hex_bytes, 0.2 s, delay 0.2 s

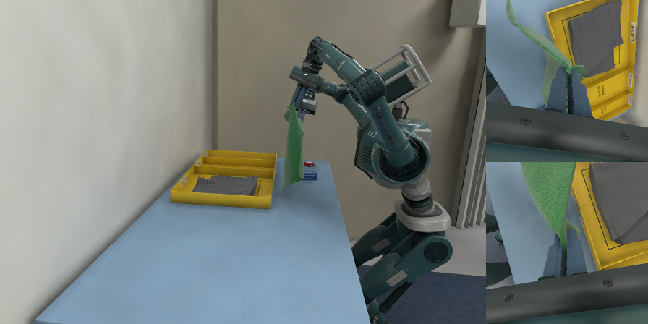R 240 275 1633, -29 82 -50, -95 -19 24, 3. L 194 158 1411, -35 94 7, -77 -33 55, 4. Base. Camera 555, 1 26 96, 100 -2 0

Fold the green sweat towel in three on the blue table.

83B84276D7C57227DAFCB8377CF85F7F87FE701F73800800800
